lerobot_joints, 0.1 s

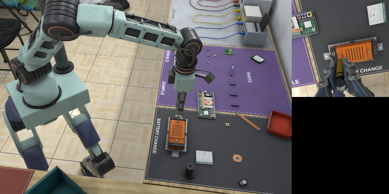R joints -15 38 46 86 -29 69 -167, 408 383 108, 0 -1 -100, 80 -60 1, 13. Torso joints 249. Base. Camera 899 -98 856, -58 39 -72, 56 83 0
{"j1.pos": -15.1, "j2.pos": 38.0, "j3.pos": 46.1, "j4.pos": 86.2, "j5.pos": -28.9, "j6.pos": 68.5, "j7.pos": -166.7, "grip.pos": 10, "t1.pos": 248.6, "forward.pos": 0.0, "left.pos": 0.0, "turn_left.pos": 0.0}

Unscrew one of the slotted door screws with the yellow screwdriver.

{"j1.pos": -15.1, "j2.pos": 38.0, "j3.pos": 46.1, "j4.pos": 86.3, "j5.pos": -29.0, "j6.pos": 68.5, "j7.pos": -167.0, "grip.pos": 0, "t1.pos": 248.7, "forward.pos": 0.0, "left.pos": 0.0, "turn_left.pos": 0.0}
